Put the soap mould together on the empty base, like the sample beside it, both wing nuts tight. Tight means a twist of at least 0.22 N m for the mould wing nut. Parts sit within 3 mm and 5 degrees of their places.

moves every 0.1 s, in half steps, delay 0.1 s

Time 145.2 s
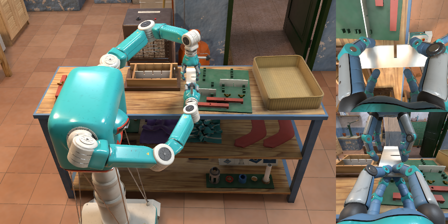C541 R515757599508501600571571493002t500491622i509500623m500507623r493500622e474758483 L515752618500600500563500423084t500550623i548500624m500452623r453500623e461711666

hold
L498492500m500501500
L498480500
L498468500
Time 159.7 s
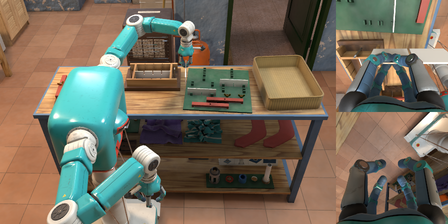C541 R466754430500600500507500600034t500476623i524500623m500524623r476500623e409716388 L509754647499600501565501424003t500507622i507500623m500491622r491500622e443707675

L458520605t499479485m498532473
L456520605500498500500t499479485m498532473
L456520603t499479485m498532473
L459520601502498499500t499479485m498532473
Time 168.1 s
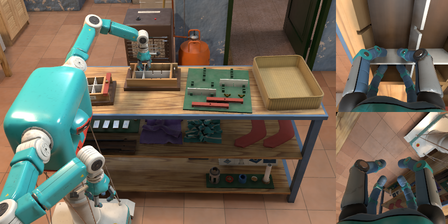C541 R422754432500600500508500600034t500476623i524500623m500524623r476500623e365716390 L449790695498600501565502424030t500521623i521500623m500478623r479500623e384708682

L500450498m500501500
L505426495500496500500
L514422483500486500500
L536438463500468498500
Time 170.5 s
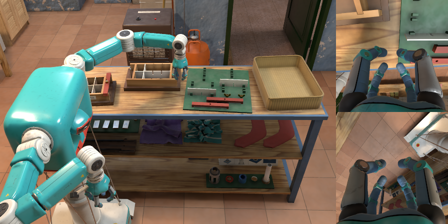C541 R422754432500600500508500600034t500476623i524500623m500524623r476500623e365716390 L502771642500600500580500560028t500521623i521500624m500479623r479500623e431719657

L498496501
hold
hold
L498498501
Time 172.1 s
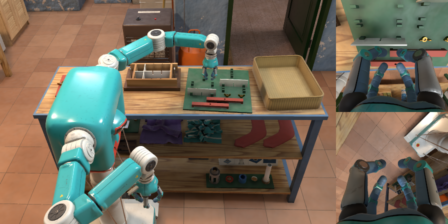C541 R464754430499600500508500600034t500476623i524500623m500524623r476500623e406716388 L543771640500600500580500560028t500521623i521500624m500479623r479500623e471719655

R496496501
hold
hold
hold
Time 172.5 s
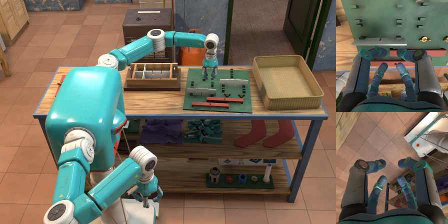C541 R464754430499600500508500600034t500476623i524500623m500524623r476500623e407716388 L543771640500600500580500560028t500521623i521500624m500479623r479500623e471719655

hold
hold
hold
L498514500 B500500500
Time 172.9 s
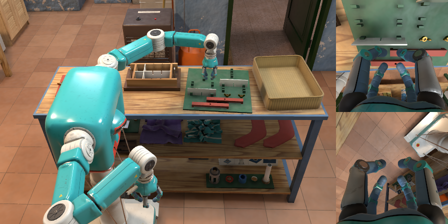C541 R464754430500600500508500600034t500476623i524500623m500524623r476500623e406716388 L542771640500600500580500560028t500521623i521500624m500479623r479500623e471719655

L497532497
L498556493
L499570494
L499570496
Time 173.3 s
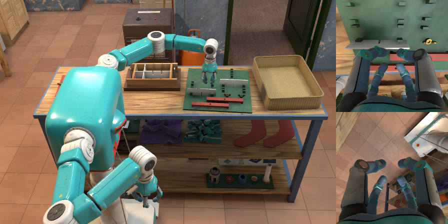C541 R463754430500600500508500600034t500476623i524500623m500524623r476500623e406716388 L542780639500600500580500560028t500521623i521500624m500479623r479500623e471722655

L499558498
L498540500
L498526500
L498512500
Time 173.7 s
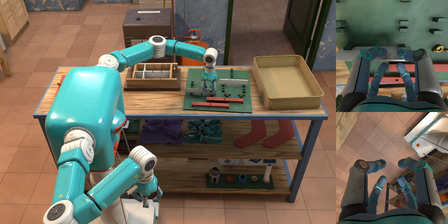C541 R463754430500600500508500600034t500476623i524500623m500524623r476500623e406716388 L542792639500600500580500560028t500521623i521500624m500479623r479500623e471728654

hold
hold
hold
Lt500494500i494500500m500505500r506500500
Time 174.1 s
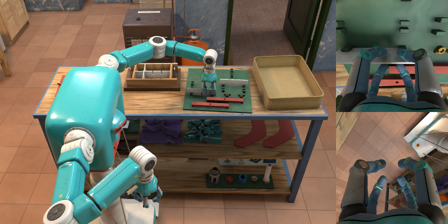C541 R463754430500600500508500600034t500476623i524500623m500524623r476500623e406716388 L542793638500600500580500560028t500521623i521500624m500479623r479500623e472729654

hold
Lt500494500i494500500m500505500r506500500
Lt500494500i493500500m500505500r506500500
Lt500495500i494500500m500505500r506500500
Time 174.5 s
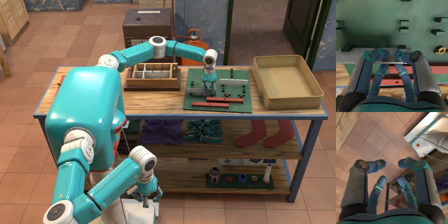C541 R463754430500600500508500600034t500476623i524500623m500524623r476500623e406716388 L542793638500600500580500560017t500514623i516500624m500484623r484500624e472729654

Lt500494500i493500499m500505500r506500499
Lt500499499i493500499m500505500r507500499
Li497500499m500506500r506500499
Li499500499m500506499r501500499
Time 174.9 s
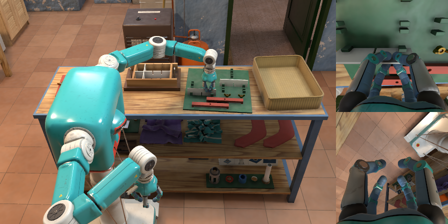C541 R463754430500600500508500600034t500476623i524500623m500524623r476500623e406716388 L542793639500600500580500560009t500511624i510500624m500489624r490500624e471729654

Lt500488495i484500491m500513492r514500492
Lt500479488i471500479m500525481r526500480
Lt500479487i470500478m500526480r528500479
L498490500t500482488i473500480m500524482r525500481
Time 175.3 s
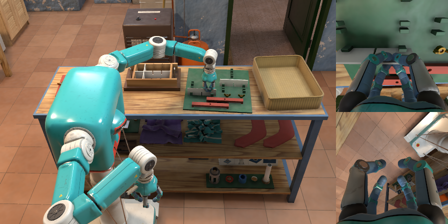C541 R464754430500600500508500600034t500476623i524500623m500524623r476500623e406716388 L542793639500600500580500560003t500508623i508500623m500492623r492500622e471729654

L498476500r525500482
L500460500t500483489
L500452500
L498436500
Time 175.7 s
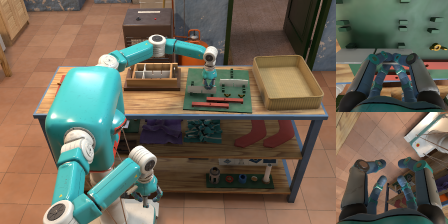C541 R463754430500600500508500600034t500476623i524500623m500524623r476500623e406716388 L542787639500600500580500560003t500508623i508500623m500492622r492500622e471727655

L496414501500502500500
L483406510500512500500
L464414522500528500500
L444436536500542500500
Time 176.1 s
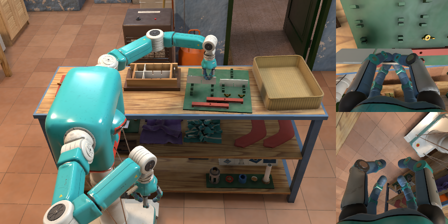C541 R464754430500600500508500600034t500476623i524500623m500524623r476500623e406716388 L540770640500600500584500555003t500508623i508500623m500492622r492500622e470720656

L427462546500556500500
L417486552500564502500
L415494553500564502500
L415496553500566500500
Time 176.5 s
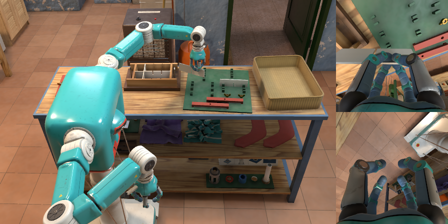C541 R463754430500600500508500600034t500476623i524500623m500524623r476500623e407716388 L522764652500600500600500509003t500508623i508500623m500492622r492500622e451713671

L415496553500566500500
L417496554500566500500
L417496554500566500500
L417498552500564502500
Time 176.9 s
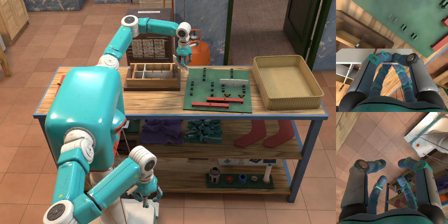C541 R463754430500600500508500600034t500476623i524500623m500524623r476500623e407716388 L506764662501600500594499466003t500508623i508500623m500492622r492500622e437709677

L420498550500562502500t500481487i470501477m501526479r527501479
L432496543500554500500t500483489i473501480m501523482r524501482
L449496531500540500500i473501480m501523482r524501482
L471498518500524500500i473501480m501523482r524501482
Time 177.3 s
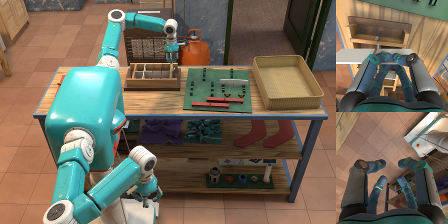C541 R463754430500600500508500600034t500476623i524500623m500524623r476500623e407716388 L489764673501600500570499429003t500508623i508500623m500492622r492500622e417700678

L490498508i473501480r524501482
L498498501500502502500i473501480r524501482
Li473501480r524501482
Li473501480m501523483r524501483
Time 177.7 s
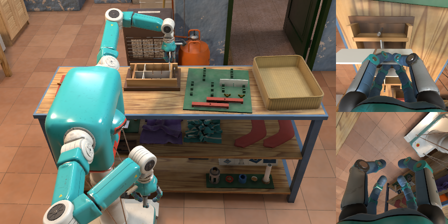C541 R463754430500600500508500600034t500476623i524500623m500524623r476500623e406716388 L488764674500600500567500426003t500508623i508500623m500492622r492500622e416699678

Li473501480m501523483r524501483 B496500500
Li473501480m501523483r524502483 B484500499
L496496501500500498500i473502480m501523483r524502483 B471500498
Li473502480m501523483r524502483 B467500497
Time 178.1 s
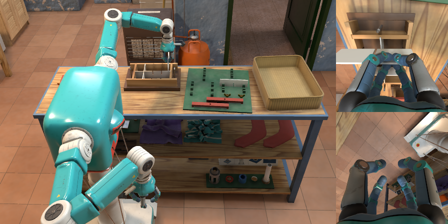C541 R460754430499600500508500600034t500476623i524500623m500524623r476500623e403716388 L484764674500600500567500426003t500508623i508500623m500492622r492500622e413699678

Li473502480m501523483r524502483 B472500496
Li473502480m501523483r524502483 B485500496
Li473502480m501523483r524502483
Li473502480m501523483r524502483
